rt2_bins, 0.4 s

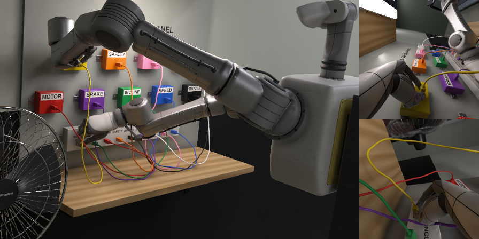R 807 248 106, 70 17 -70, -3 98 20, 0, tips 17 39 134, 19 61 134, 7 49 67, -11 47 60. L 807 279 384, 72 -22 -65, -2 94 -34, 0, tips 17 -38 133, 19 -61 135, 7 -48 67, -11 -47 60. Base. Camera -645 1217 588, 70 -69 -21, -68 -72 10

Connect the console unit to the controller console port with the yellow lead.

0 122 128 130 128 128 128 255 125 106 136 125 148 136 127 127 134 128 125 133 123 128 130 128 128 128 255 126 150 137 125 107 138 128 128 128 128 128 128 128 128 128
